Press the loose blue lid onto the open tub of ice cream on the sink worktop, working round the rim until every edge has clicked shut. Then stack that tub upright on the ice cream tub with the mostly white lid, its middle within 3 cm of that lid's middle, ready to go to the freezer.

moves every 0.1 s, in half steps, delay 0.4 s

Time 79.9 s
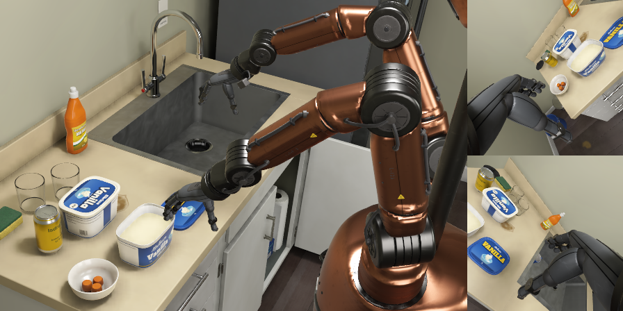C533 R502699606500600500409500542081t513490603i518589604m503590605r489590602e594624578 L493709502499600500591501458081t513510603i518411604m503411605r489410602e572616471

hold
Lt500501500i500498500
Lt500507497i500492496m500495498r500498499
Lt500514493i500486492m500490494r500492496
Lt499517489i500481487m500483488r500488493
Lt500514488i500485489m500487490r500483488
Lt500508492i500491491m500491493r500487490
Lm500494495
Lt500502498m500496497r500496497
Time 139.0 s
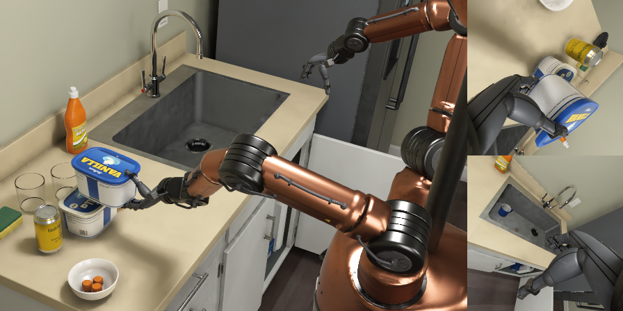C533 R570699647500600500435500576081t513490603i518589604m503590605r489590602e646621590 L446739569415482550516402492081t510502605i518396597m503398601r488399597e519670497

Lt499485501r501508504
Li500505503
hold
hold
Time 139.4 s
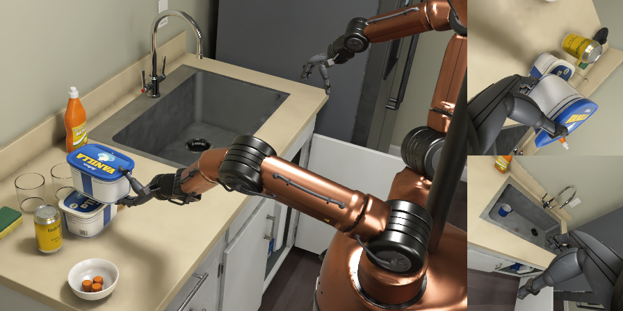C533 R570699647500600500435500576081t513490603i518589604m503590605r489590602e646621590 L442739572416482551516402493081t510502605i519396597m503398601r488399597e519672500

Lt499487502
hold
L491500502
L474508505504500501500t500485502
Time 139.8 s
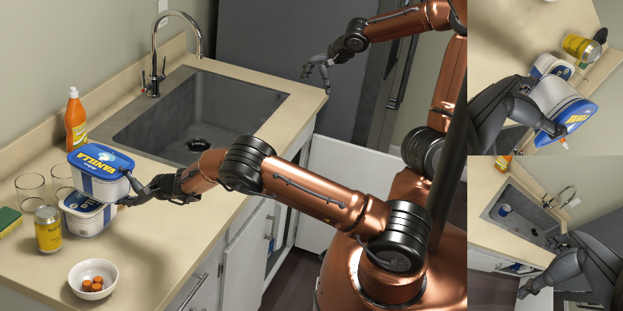C533 R570699647500600500435500576081t513490603i518589604m503590605r489590602e646621590 L442739571416482551516402493081t510501604i519396597m503398601r489399598e519672500

L465518507504500499500
L469522506502500499500
L481522503t500484501m501510502
L494516500502500501500t499484501
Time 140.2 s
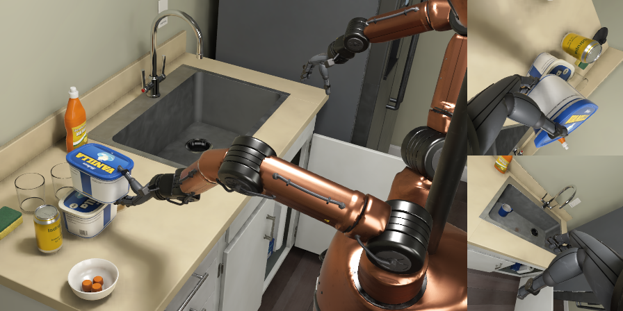C533 R570699647500600500435500576081t513490603i518589604m503590605r489590602e646621590 L440739572416482551516402492081t510502605i519397597m503398601r489399598e518675501

L498514499
L500514500t498486501
L502512501
Lt499486502r500508503
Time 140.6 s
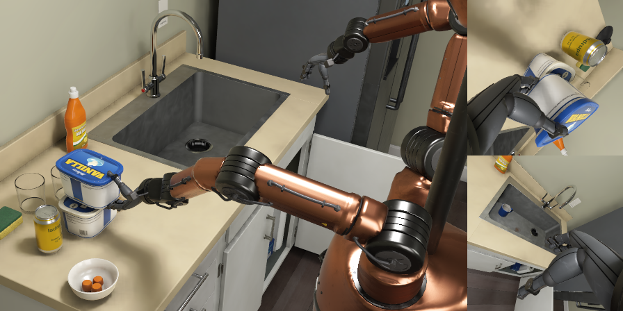C533 R570699647500600500435500576081t513490603i518589604m503590605r489590602e646621590 L435744573415484551514401492081t511501605i519396597m503398601r489399598e518680503

Lt500485502r500507502
Lt500483502i500503502r500506502
Lt500482502
hold
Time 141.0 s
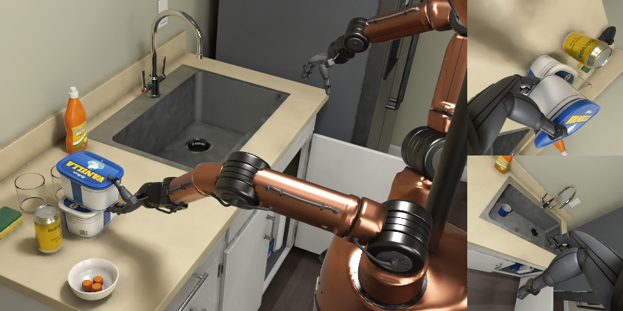C533 R570699647500600500435500576081t513490603i518589604m503590605r489590602e646621590 L435747573415483550515401491081t510502604i519397598m504399601r489400598e517684503

hold
L502502501
Lm500508503r500505502
Lm500508502
Li499504502
Li499505503
Lt500486502i500504502m500505502r500504502
Lt500495501i500501501m500502501r500501501
Lt500501500i500499499m500499499r500499499
L500502500t500503499i500496497m500497497r500497497
Lt502504499i500494496m500495496r500495496
Lt499515492i499485486m500488489r501490492
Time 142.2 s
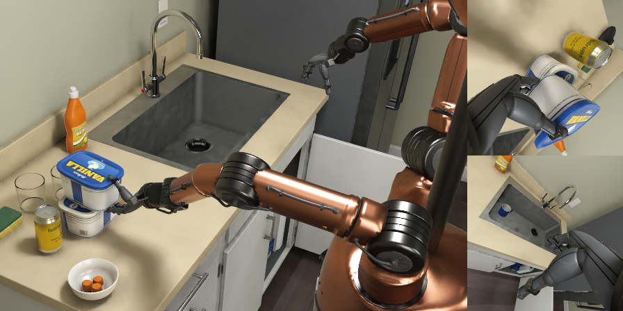C533 R570699647500600500435500576081t513490603i518589604m503590605r489590602e646621590 L435747573415483550515402491081t510503604i519398598m503400601r489400598e517684503

Lt499522485i499487487m500491491r501492493
Lt500519487i499496494m500495494r501494494
L502498499t503511493i500501499
L517498490i500503501
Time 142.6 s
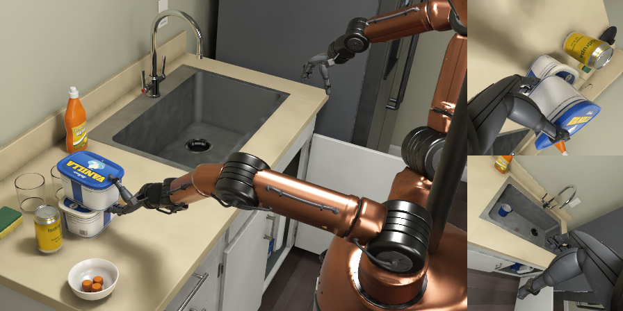C533 R570699647500600500435500576081t513490603i518589604m503590605r489590602e646621590 L435747573415483550514401491081t511508603i519397597m503397599r488398596e517684503

L530498481t503503497i500502500e499474481
L540496474
L545494471t500501499i500501500
L554486463
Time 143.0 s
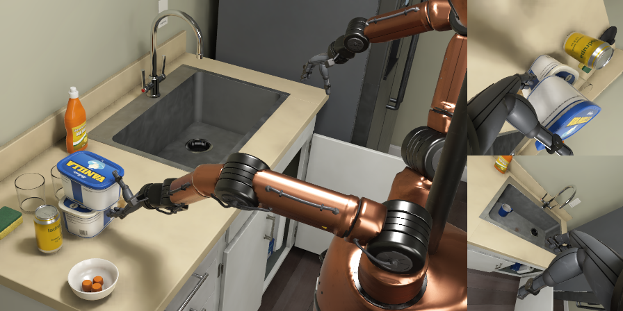C533 R570699647500600500435500576081t513490603i518589604m503590605r489590602e646621590 L435748573415483550515401491081t510528591i518388589m503389591r490389588e517684503

L563476459
L565472458
L562474463m500501500
L548480470e510462478
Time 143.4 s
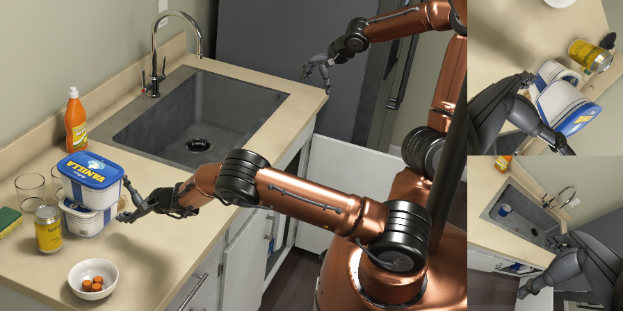C533 R570699647500600500435500576081t513490603i518589604m503590605r489590602e646621590 L443747568415483550515401491081t513531589i518390589m503389591r490389588e516678497

L533484478
L518492488
L507496496
hold
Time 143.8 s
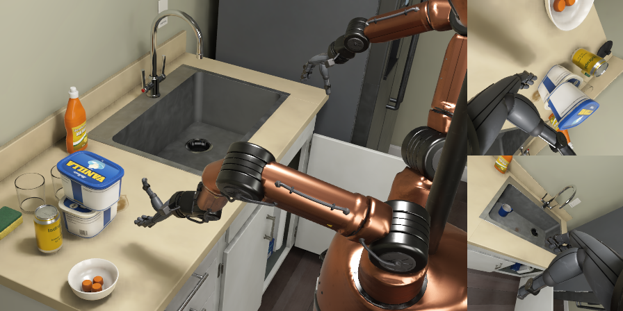C533 R570699647500600500435500576081t513490603i518589604m503590605r489590602e646621590 L457742559415483551515401491081t513531589i518390589m503389591r490389588e517668489

hold
hold
hold
L498500499
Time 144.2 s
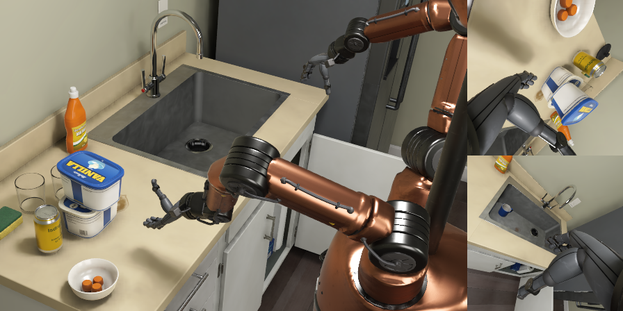C533 R570699647500600500435500576081t513490603i518589604m503590605r489590602e646621590 L462740556415483551515402491081t513531589i518390589m503390591r490389588e519664487

hold
hold
L500498500
hold
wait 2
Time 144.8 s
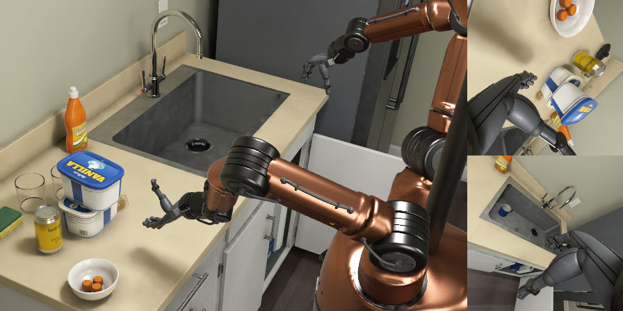C533 R570699647500600500435500576081t513490603i518589604m503590605r489590602e646621590 L461740556415483550515402491081t513531589i518390589m503390591r490389588e519664487

hold
hold
hold
hold
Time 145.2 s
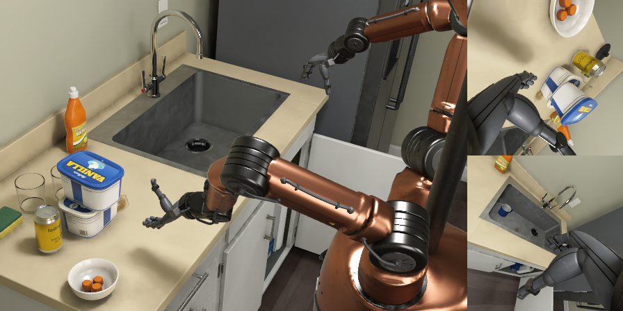C533 R570699647500600500435500576081t513490603i518589604m503590605r489590602e646621590 L461740556415483550515402491081t513531589i518390589m503390591r490389588e519664487

hold
hold
hold
hold
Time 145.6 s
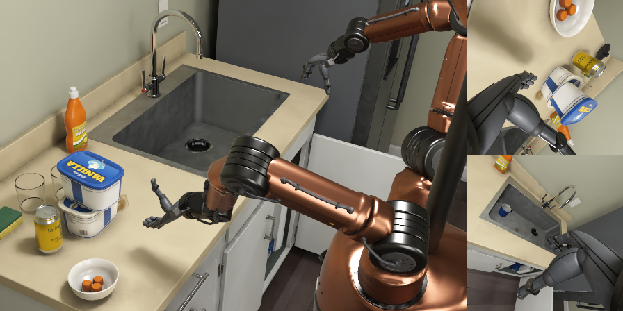C533 R570699647500600500435500576081t513490603i518589604m503590605r489590602e646621590 L461740556415483550515402491081t513531589i518390589m503390591r490389588e519664487

done
